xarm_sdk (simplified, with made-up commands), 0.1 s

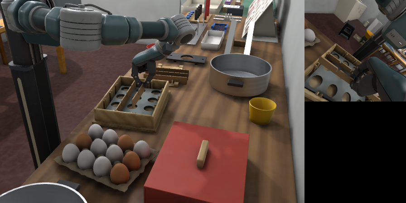R 433 -95 98, -6 1 -100, -99 -8 6, 0, tips 15 38 124, 24 52 125, 7 52 125, -10 43 56, -22 42 51. Base. Camera 747 -964 566, -27 82 -50, 95 31 0
arm.set_servo_cartesian([433.4, -94.9, 97.5, 176.6, 0.6, -85.3])
arm.set_gripper_position(0)
arm.move_thumb(15.3, 38.3, 123.7)
arm.move_index(23.8, 52.1, 125.1)
arm.move_middle(6.7, 51.7, 125.4)
arm.move_ring(-10.5, 43.0, 55.8)
arm.move_little(-21.9, 41.6, 50.8)
base.move(0.0, 0.0, 0.0)

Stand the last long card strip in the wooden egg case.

arm.set_servo_cartesian([430.0, -95.1, 83.0, 176.6, 0.7, -83.8])
arm.move_thumb(16.3, 46.9, 120.8)
arm.move_index(22.6, 47.4, 123.2)
arm.move_middle(5.7, 47.4, 123.0)
arm.move_ring(-10.7, 43.4, 55.6)
arm.move_little(-21.4, 41.6, 50.7)
base.move(-0.1, -0.2, 0.0)
